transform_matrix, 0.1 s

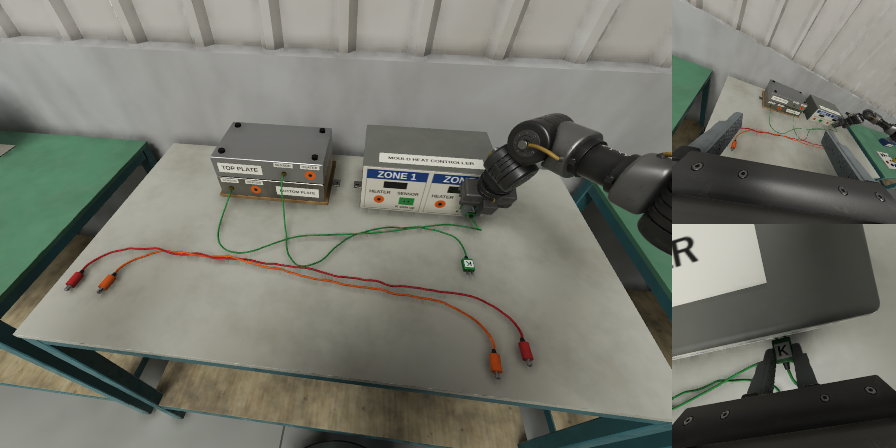R 700 -318 53, 35 -3 -94, -7 -100 1, 24. L 268 555 403, 88 -38 -29, -30 -91 29, 110. Base. Head 3 48. Camera 124 5 617, 67 3 -74, 5 -100 0
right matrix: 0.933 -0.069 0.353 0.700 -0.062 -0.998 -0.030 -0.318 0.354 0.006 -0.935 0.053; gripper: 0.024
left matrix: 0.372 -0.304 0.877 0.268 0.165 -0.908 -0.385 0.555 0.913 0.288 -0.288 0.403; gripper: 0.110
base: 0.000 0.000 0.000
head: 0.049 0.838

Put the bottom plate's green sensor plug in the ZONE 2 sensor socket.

right matrix: 0.925 -0.074 0.372 0.716 -0.067 -0.997 -0.033 -0.319 0.374 0.006 -0.928 0.053; gripper: 0.000
left matrix: 0.375 -0.303 0.876 0.272 0.164 -0.908 -0.385 0.554 0.912 0.288 -0.291 0.402
